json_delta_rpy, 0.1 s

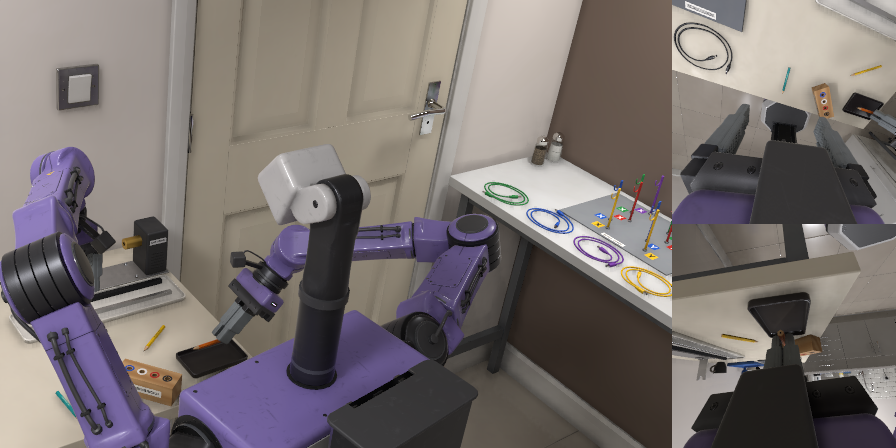R 458 -202 54, 13 65 -75, -99 13 -6, 6. L 502 106 241, 0 0 -100, 0 -100 0, 94. Camera -627 780 1135, 57 -66 -49, -70 -70 13

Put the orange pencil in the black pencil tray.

{"right": {"position": {"x": 0.1, "y": -0.1, "z": -0.6}, "rotation": {"roll": 0.2, "pitch": 0.3, "yaw": -0.1}, "grip": 0.00}}
